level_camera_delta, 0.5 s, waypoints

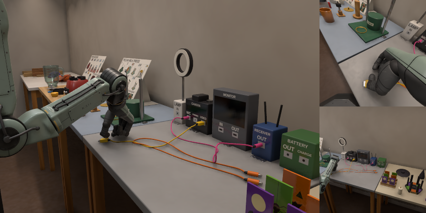R -194 339 969, -39 92 0, 49 21 85, 7, tips 23 38 129, 24 76 130, 8 52 90, -13 48 80. Base. Camera 346, 0 22 98, 100 2 0

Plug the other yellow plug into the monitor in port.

R501483492501500499510t500493501i499506500m499500500r500499499 B500500500
